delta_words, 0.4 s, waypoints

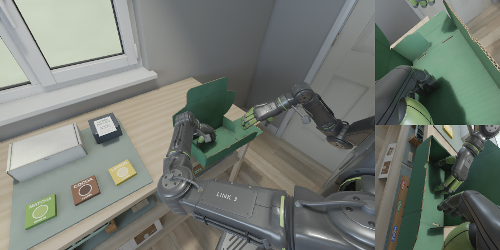R 324 535 580, -6 96 28, -98 0 -19, 94, tips 15 -8 124, 20 101 125, 4 103 125, -13 103 122, -28 96 106. L 99 629 545, 3 100 -1, -77 2 -64, 85, tips 16 4 124, 21 -95 125, 4 -96 125, -13 -95 121, -27 -94 107. Base. Camera 1425, 1 68 73, 100 -2 0

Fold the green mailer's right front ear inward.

R right 82 down 12 near 22 tipnear 5 cw 6 tipright 1 open 2t500496499i501505499m500503500r500503499l500507496 L left 1 down 15 near 4 tipnear 1 close 15t495489501i500500500m499502502r500500500l500499500 B500500500
